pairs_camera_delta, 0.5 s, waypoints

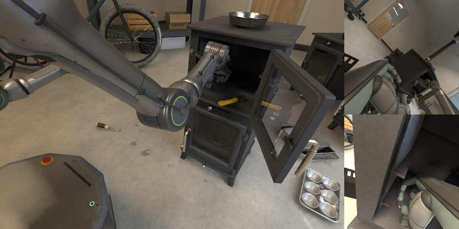R 177 -138 887, -14 66 73, 60 -53 60, 0, tips 12 43 127, 31 64 129, 8 53 82, -12 49 74, -26 49 67. L -228 -227 836, 81 37 -46, -59 46 -67, 19, tips 20 -30 128, 20 -82 130, 7 -51 88, -12 -48 78, -26 -47 71. Camera 921, 3 -81 -59

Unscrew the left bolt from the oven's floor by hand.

R: position x=+1 y=+2 z=+1 rotation rx=+0.0 ry=-0.1 rz=+0.0 grip=+10 thumb thumb_x=+10 thumb_y=-7 thumb_z=+0 index index_x=-10 index_y=+9 index_z=+1 middle middle_x=+0 middle_y=+0 middle_z=-1 ring ring_x=+0 ring_y=+0 ring_z=+0 little little_x=+0 little_y=+0 little_z=+0 | L: position x=+0 y=+0 z=+0 grip=+1 thumb thumb_x=+0 thumb_y=+0 thumb_z=+0 index index_x=+0 index_y=+0 index_z=+0 middle middle_x=+0 middle_y=+0 middle_z=+0 ring ring_x=+0 ring_y=+0 ring_z=-1 little little_x=+0 little_y=+0 little_z=-1
